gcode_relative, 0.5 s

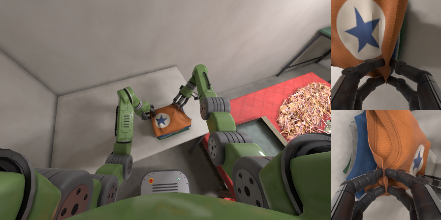R 548 -104 95, -42 52 -74, -47 58 67, 0, tips 18 -10 144, 18 5 143, -18 8 144, -18 -8 144. L 497 71 90, 13 -35 -93, -33 87 -37, 2, tips 19 10 144, 18 -8 144, -18 -7 144, -18 9 144. Base. Head -3 58. Camera 103 -4 770, 53 -3 -85, -5 -100 0

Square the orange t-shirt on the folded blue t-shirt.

T1 G91 G1 X6.7 Y-16.2 Z-0.4
T1 M100 (thumb) 0.0 1.1 -0.7
T2 G91 G1 X0.0 Y0.0 Z0.0 A0.0 B0.0 C0.0 S0.0
